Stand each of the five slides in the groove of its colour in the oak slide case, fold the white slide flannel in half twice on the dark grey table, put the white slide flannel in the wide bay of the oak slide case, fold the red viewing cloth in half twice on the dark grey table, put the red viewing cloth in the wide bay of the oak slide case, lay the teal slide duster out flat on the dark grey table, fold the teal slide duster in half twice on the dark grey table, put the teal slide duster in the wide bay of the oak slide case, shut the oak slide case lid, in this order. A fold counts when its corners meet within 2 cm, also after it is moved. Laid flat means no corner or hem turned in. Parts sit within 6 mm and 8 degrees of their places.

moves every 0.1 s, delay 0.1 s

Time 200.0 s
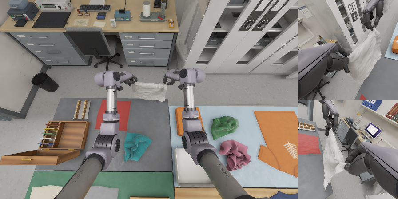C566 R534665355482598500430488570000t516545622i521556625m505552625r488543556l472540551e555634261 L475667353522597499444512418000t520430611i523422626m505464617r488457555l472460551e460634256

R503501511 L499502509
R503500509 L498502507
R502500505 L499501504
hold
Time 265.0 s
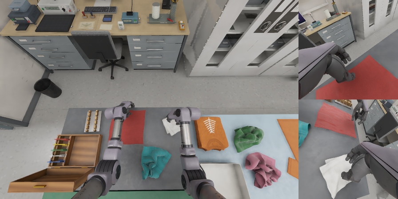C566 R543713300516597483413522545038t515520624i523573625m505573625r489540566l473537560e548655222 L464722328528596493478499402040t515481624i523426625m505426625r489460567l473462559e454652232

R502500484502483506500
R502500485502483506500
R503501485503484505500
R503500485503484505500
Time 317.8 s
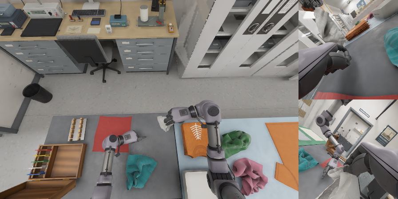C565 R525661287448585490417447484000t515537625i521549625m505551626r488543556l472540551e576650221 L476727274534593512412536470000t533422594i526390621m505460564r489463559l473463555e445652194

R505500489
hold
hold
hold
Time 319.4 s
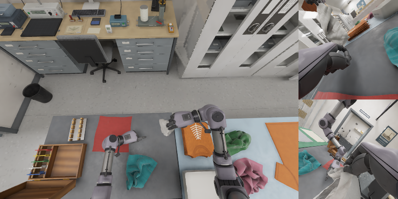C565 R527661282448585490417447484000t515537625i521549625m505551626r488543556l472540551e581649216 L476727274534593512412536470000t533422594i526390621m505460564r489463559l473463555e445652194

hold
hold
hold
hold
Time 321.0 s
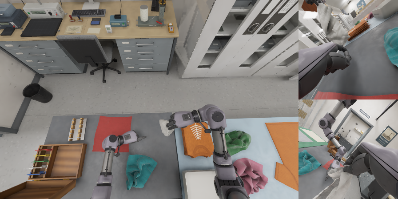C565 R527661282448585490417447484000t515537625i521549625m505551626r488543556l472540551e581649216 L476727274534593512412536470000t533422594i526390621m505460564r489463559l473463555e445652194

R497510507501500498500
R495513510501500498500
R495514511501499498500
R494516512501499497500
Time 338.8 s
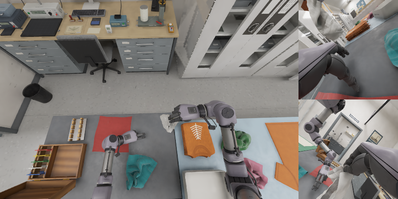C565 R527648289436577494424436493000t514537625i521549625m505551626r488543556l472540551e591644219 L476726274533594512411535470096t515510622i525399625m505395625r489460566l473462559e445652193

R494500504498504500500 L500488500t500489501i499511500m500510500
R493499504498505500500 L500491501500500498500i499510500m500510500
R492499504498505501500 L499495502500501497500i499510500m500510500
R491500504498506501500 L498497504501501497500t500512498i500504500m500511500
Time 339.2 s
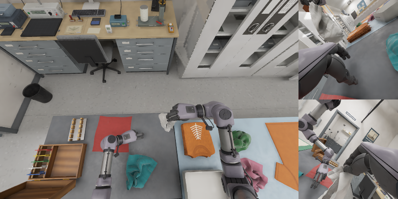C565 R524648290435576496424435500000t514537625i521549625m505551626r488543556l472540551e588646219 L476721274535593512412537470069t515496625i524415626m505409625r489460566l473462559e445652191

R491499505499506500500 L498496505501500497500i500503500m500505500
R491499505499506500500 L498496504501500497500m500505500
R491500505498506501500 L498495504502501496500t500493501m500501500
R490500505497506501500 L497495505502501495500t500482502i500505499m500505499r500500498l500500498
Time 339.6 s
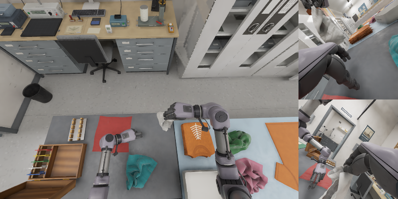C565 R521647292434575500425435508000t514537625i521549625m505551626r488543556l472540551e583648217 L475720276539591513414541471074t515508624i524419626m505417626r489460566l473462559e442652193

R490500505498507500500i499485494 L497495505501501496500t500497500i500501500m500502500r500500501l500501500
R490500506498507500500 L497495505501501496500t500501499i500499500r500500501l500500501
R490499505498507501500 L498495505501501495500t500500499l500500501
R489499506498506501500m500486492 L497495505502500495500t500493500
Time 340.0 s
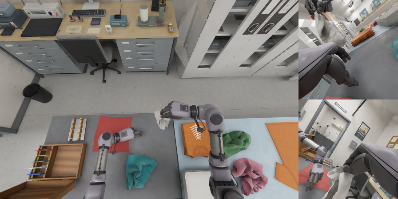C565 R516647295434575503426435518000t514537625i521549625m505550626r488543556l472540551e576650215 L474717278545588514416547473064t515500625i523420626m505420625r489460566l473463560e438652195

R490499506498506500500 L497494505502500495500t500490500
R490499505498507500500 L497495505501501495500t500496500i500501500m500501500
R490500505498507501500t504531487 L497495506501501496500t500490499i500506499m500506498r500500498l500500499
R491500505498506501500 L497495505502501496500t500500499i500499500m500500499r500500499l500499500
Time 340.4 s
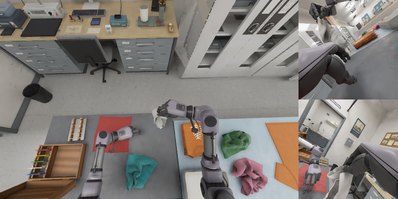C565 R512647298434575507429435527000t514537625i521549625m505550626r488543556l472540551e567652214 L473715281552584516420554475055t515491625i523420625m505420625r489460566l473463560e434652198

R492499505498506500500 L498495505502501495500t500498500i500498500m500498500r500500501l500500501
R491499504498505500500m500485492 L497495505501500495500r500500501l500500501
R491500504498505500500 L498495504501500496500t500498500
R493500504498505500500 L498496503501501497500
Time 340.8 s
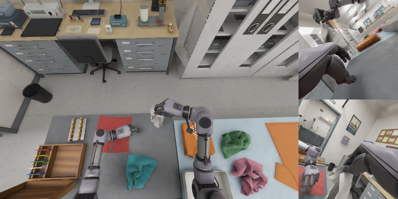C565 R508647300434574510432435535000t514537625i521549625m505550626r488543556l472540551e558653213 L473712283557580517423560477053t515488624i523420625m505420625r489460566l473462560e431652200

R493499504499505500500 L498496504501501497500
R493499504499504500500 L498496504501501497500
R495500503499503500500 L499497503501500497500
R498500501499502500500
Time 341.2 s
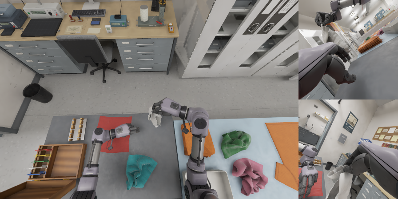C565 R505647301435575513435436540000t514537625i521549625m505550626r488543556l472540551e549653212 L472710284561577518426563479051t515487624i523420625m505420625r489460566l473462560e429652202

R499500500
hold
hold
hold
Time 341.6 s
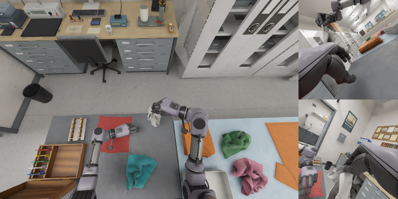C565 R505647302435575513435436542000t514537625i521549625m505550626r488543556l472540551e547653212 L472710285562577518426564479051t515487624i523420625m505420625r489460566l473462560e429652203

hold
hold
hold
hold
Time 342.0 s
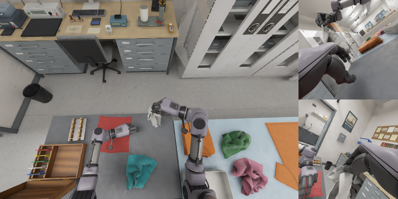C565 R505647302435575513435436542000t514537625i521549625m505550626r488543556l472540551e547653212 L472710285562577518426564479051t515487624i524420625m505420625r489460566l473462560e429652203

hold
hold
hold
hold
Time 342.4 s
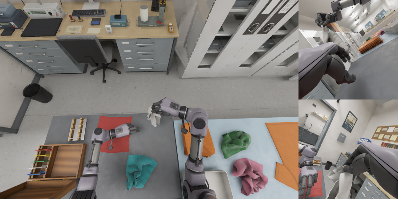C565 R505647302435575513435436542000t514537625i521549625m505550626r488543556l472540551e547653212 L472710285562577518426564479051t515487624i524420625m505420625r489460566l473462560e429652203

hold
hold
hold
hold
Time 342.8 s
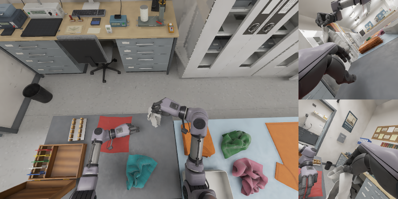C565 R505647302435575513435436542000t514537625i521549625m505550626r488543556l472540551e547653212 L472710285562577518426564479051t515487624i524420625m505420625r489460566l473462560e429652203

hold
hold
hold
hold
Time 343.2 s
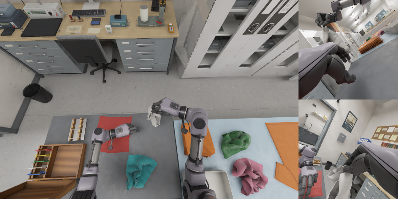C565 R505647302435575513435436542000t514537625i521549625m505550626r488543556l472540551e547653212 L472710285562577518426564479051t515487624i524420625m505420625r489460566l473462560e429652203

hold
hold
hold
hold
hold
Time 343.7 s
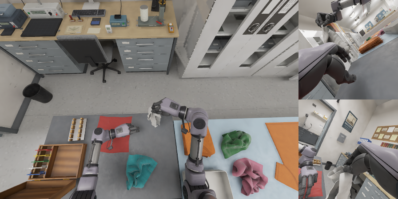C565 R505647302435575513435436542000t514537625i521549625m505550626r488543556l472540551e547653212 L472710285562577518426564479051t515487624i524420625m505420625r489460566l473462560e429652203

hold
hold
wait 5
R506502493501498500500
R513505486502495499500
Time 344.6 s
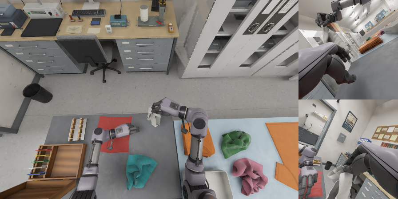C565 R505647302435575513435436542000t514537625i521549625m505550626r488543556l472540551e547653212 L472710285562577518426564479051t515487624i524420625m505420625r489460566l473462560e429652203

R518508481502493498500
R518508479502493498500
R518509476503492498500
R519511473503491497500
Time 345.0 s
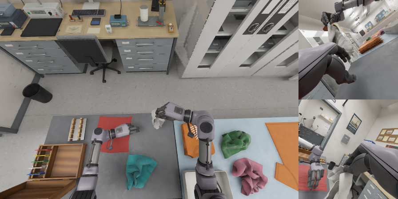C565 R511649294436576510431437534000t514537625i521549625m505550626r488543556l472540551e562653207 L472710285562577518426564479051t515487624i524420625m505420625r489460566l473462560e429652203

R518511471503491497500
R516511470503490497500
R514512469503490497500
R513512469503490497500
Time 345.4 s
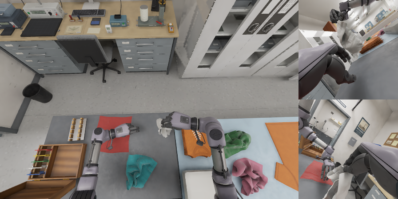C565 R519654282438578505424438521000t514537625i521549625m505550626r488543556l472540551e580649199 L472710285562577518426564479051t515487624i524420625m505420625r489460566l473462560e429652203

R511512469503491498500
R510512469503491497500
R508511471502491497500
R506510473502491498500
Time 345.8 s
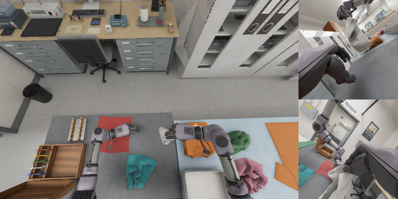C565 R524660268441581501419441507000t514537625i521549625m505550626r488543556l472540551e591643191 L472710284562577518426564479051t515487624i524420625m505420625r489460566l473462560e429652203

R505509476502493498500
R504509481502495498500
R502511492501497498500
R500513503499498497500
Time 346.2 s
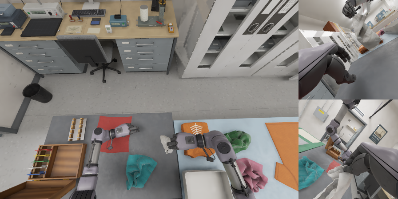C565 R526663258444583498418443498000t514537625i521549625m505550626r488543556l472540551e595639185 L472710285562577518426564479051t515487624i524420625m505420625r489460566l473462560e429652203

R499514510499499496500
R499516512499500496500
R500518512499500496500
R500519514499500495500
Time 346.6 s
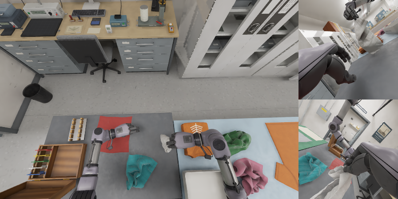C565 R526670260448585496415448496000t514537625i521549625m505550626r488543556l472540551e587644187 L472710285562577518426564479051t515487624i523420625m505420625r489460566l473462560e429652203

R499520515499500494500
R499521516499500495500
R499521516499500495500
R499521517500500494500
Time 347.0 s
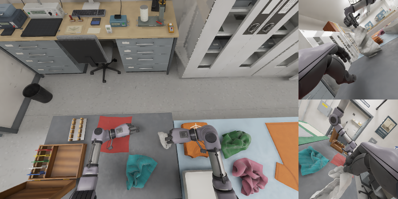C565 R526679266454588494412453497000t514537625i521549625m505550626r488543556l472540551e576649193 L472710284562577518426564479051t515487624i524420625m505420625r489460566l473462560e429652203

R499523519500500494500
R499523519499500494500
R499523519499500493500
R498523520499500493500
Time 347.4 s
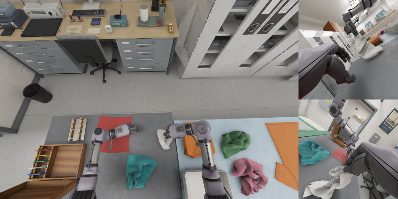C565 R526689274461592493408461497000t514537625i521549625m505550626r488543556l472540551e567652201 L472710285562577518426564479051t515487624i524420625m505420625r489460566l473462560e429652203

R498523521499500494500
R499523521499500494500
R499523521499500493500
R498522521499500494500
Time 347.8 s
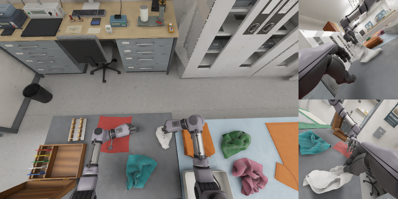C565 R526700283469595491405469498000t514537625i521549625m505550626r488543556l472540551e559653212 L472710285562577518426564479051t515487624i524420625m505420625r489460566l473462560e429652203

R499522522500500494500
R499521522500500493500
R499520521499500494500
R498519521499500494500
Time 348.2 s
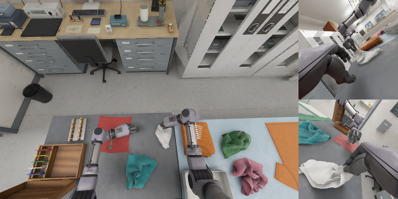C565 R526709292478597489403478498000t514537625i521549625m505550626r488543556l472540551e554652223 L472710285562577518426564479051t515487624i524420625m505420625r489460566l473462560e429652203

R499518520500500494500
R498518520500500494500
R498517520500500495500
R499515519500500495500
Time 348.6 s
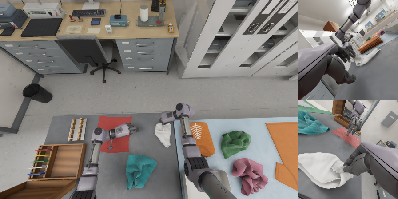C565 R525718301486598487401486498000t514537625i521549625m505550626r488543556l472540551e550649235 L472710284562577518426564479051t515487624i523420625m505420625r489460566l473462560e429652203

R500514518499500495500
R499512516499500496500
R499511515500500497500
R499510513500500497500
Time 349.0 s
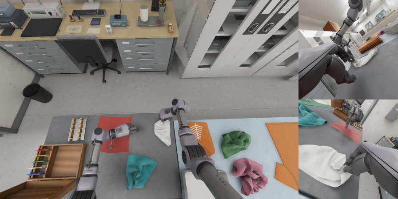C565 R525724308492599486400492498000t514537625i521549625m505550626r488543556l472540551e548643248 L472710285562577518426564479051t515487624i524420625m505420625r489460566l473462560e429652203

R499506508
hold
hold
hold
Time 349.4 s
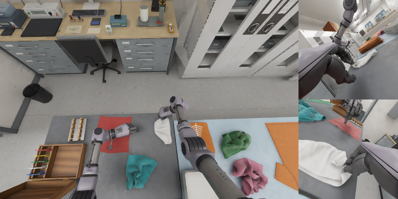C565 R525727312495599486400494498000t514537625i521549625m505550626r488543556l472540551e547639255 L472710285562577518426564479051t515487624i523420625m505420625r489460566l473462560e429652203

R500500500
Rt504530487m500486492
Rt503518493i500497499m500497496r500499502l500499502
Rt501493499i502517502m500517500r500499505l500499504
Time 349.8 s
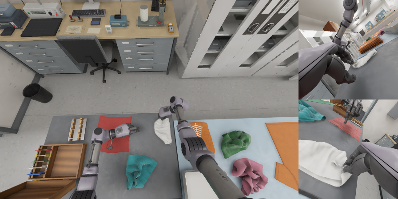C565 R525727312495599486400494498000t514537625i521549625m505550626r488543556l472540551e547639255 L472710285562577518426564479051t515487624i524420625m505420625r489460566l473462560e429652203

Rt501475500i503531501m500526500r500497507l501497506
Rt500469500i503530499m500530500r500499506l501498506
Rt500479499i502518498m500518499r500499505l500499505
Rt500493499r500499504
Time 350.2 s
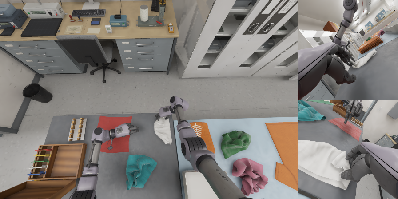C565 R525727312495599486400494498051t515514625i523580626m505580626r489541563l473537558e547639255 L472710285562577518426564479051t515487624i524420625m505420625r489460566l473462560e429652203

Rm500501500r500499502
hold
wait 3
R501492500501500501500
R503485499501500502500
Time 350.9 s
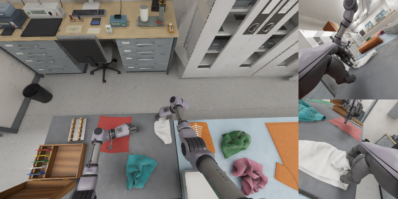C565 R525727312495599486400494498057t515511624i524583625m505583626r489540566l473537560e547639255 L472710285562577518426564479051t515487624i523420625m505420625r489460566l473462560e429652203

R504483496501501504500
R505484495502501505500
R507487493502500505500
R509492490502500505500
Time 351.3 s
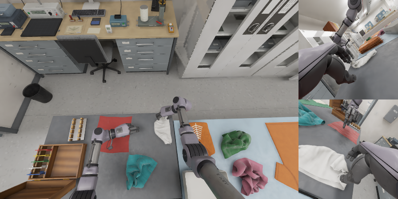C565 R526720311490599488401489498057t515511624i524583625m505583626r489540566l473537560e550644247 L472710285562577518426564479051t515487624i524420625m505420625r489460566l473462560e429652203

R512495484502501506500
R515496478502501506500
R516497474502500506500
R515498474502500506500
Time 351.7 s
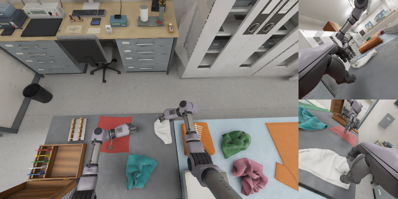C565 R531717304482598492402482499057t515511624i524583625m505583626r489540566l473537560e556648237 L472710285562577518426564479051t515487624i524420625m505420625r489460566l473462560e429652203

R513500475502500506500
R511502477502501506500
R510504479501501506500
R510505479501500506500
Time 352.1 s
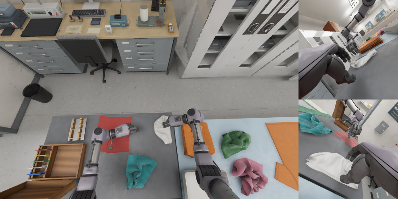C565 R536717294473596496404473498057t515511624i524583625m505583626r489540566l473537560e564651224 L472710285562577518426564479051t515487624i524420625m505420625r489460566l473462560e429652203

R508506480502500506500
R507506482502501505500
R506507484501501504500
R505506486501500503500
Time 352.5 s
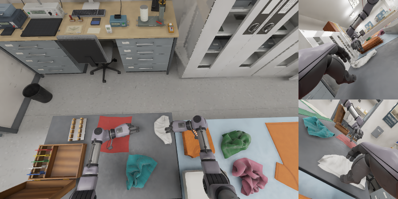C565 R539719286466594498406466498057t515511624i524583625m505583626r489540566l473537560e571651216 L472710285562577518426564479051t515487624i524420625m505420625r489460566l473462560e429652203

R503504492501500502500
hold
hold
hold
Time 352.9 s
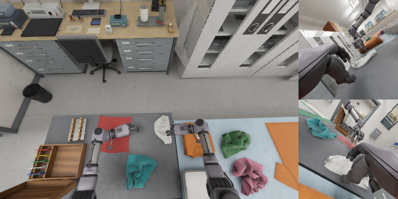C565 R541720281463593500407463498057t515511624i524583625m505583626r489540566l473537560e573651213 L472710285562577518426564479051t515487624i524420625m505420625r489460566l473462560e429652203

hold
R499500500
R497500501 B499498500
R495500502 B498496500
R495500502 B497494500
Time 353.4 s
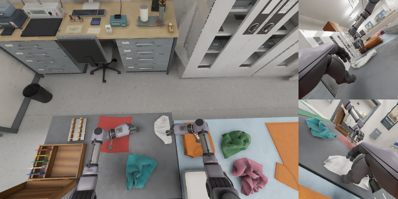C565 R540720281463593499407463498057t515511624i524583625m505583626r489540566l473537560e573651214 L472710285562577518426564479051t515487624i524420625m505420625r489460566l473462560e429652203

R494500503 B496493500
R491500504 B496491500
R490500504 B496490500
R489499506 B495489500
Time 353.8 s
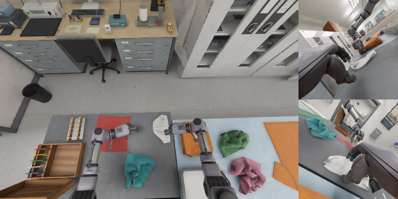C565 R542722282463593499407463497057t515511624i524583625m505583626r489540566l473537560e576653214 L477712283561577519427564478051t515487624i524420625m505420625r489460566l473462560e435654201

R488500506 B494488500
R486500505 B493487500
R485500506 B493486500
R485500506 L500500500 B493486500
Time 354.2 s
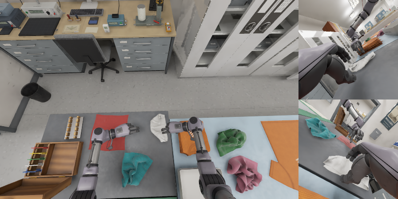C566 R538720280462593499407462497057t515511624i524583625m505583626r489540566l473537560e573652212 L478710279561577519427564478051t515487624i523420625m505420625r489460566l473462560e436652196

R485500507 B493486499
R485500507 B493485499
R485500506 B493485500
R486500506 B493486500
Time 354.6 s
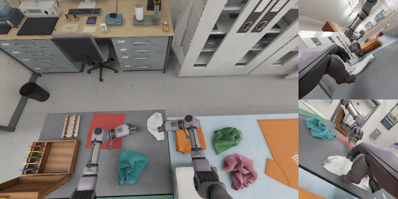C565 R527719289463593499407462498057t515511624i524583625m505583626r489540566l473537560e563650221 L474708285561577518426564478051t515487624i524420625m505420625r489460566l473462560e432650203

R485499507 B493486500
R486499506 B494487500
R487500506 B494487500
R488500506 B495488500
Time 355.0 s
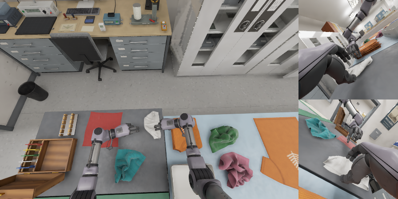C565 R517721296463593499407463498057t515511624i524583625m505583626r489540566l473537560e553653228 L470711290562577518426564479051t515487624i523420625m505420625r489460566l473462560e427653208

R488500505 B495489500
R491500504 B495491500
R491500503 B496492500
R492500503 B497493500
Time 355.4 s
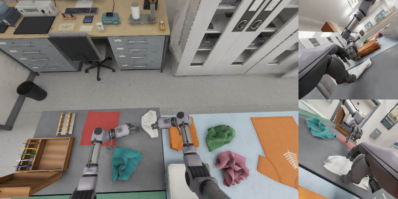C566 R518721291463593499407463497057t515511624i524583625m505583626r489540566l473537560e555652223 L476711282561577519427564478051t515487624i524420625m505420625r489460566l473462560e433653200

R494500503 B497494500
R497500502 B498496500
R498500500
hold
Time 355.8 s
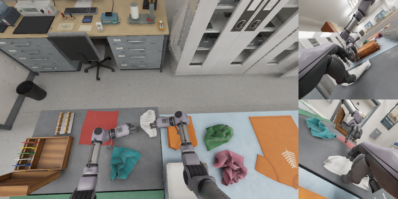C566 R514721290463593499407463497057t515511624i524583625m505583626r489540566l473537560e552652223 L475711281562577519427564478051t515487624i523420625m505420625r489460566l473462560e432653199

hold
hold
hold
hold
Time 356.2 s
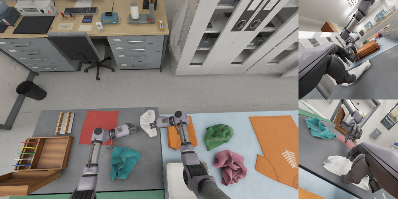C566 R514721291463593499407463497057t515511624i524583625m505583626r489540566l473537560e552652223 L474711281562577519427564478051t515487624i524420625m505420625r489460566l473462560e432653199

hold
Rt513506501i501508500m500503500r500500501
Rt539526495i502524496m500521501r500498513l500500505
Rt552550480i505547482m500544495r499521545l499507527
Rt538566463i505545477m500558480r495572549l492542543
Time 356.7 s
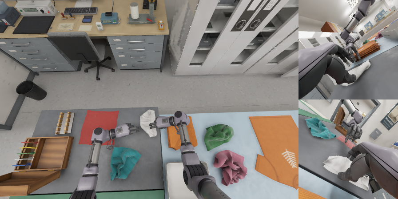C566 R513721291463593499407463497058t533519625i525594625m505590627r489539570l473537561e552652223 L474711281561577519427564478051t515487624i524420625m505420625r489460566l473462560e432653199

Rt501567456i503528481m500545477r491601515l484578523
Ri502513489r492580483l485572498
Rt487518488i501507494m500508493l491540482
Rt496501501i499496505m500496503r499508492
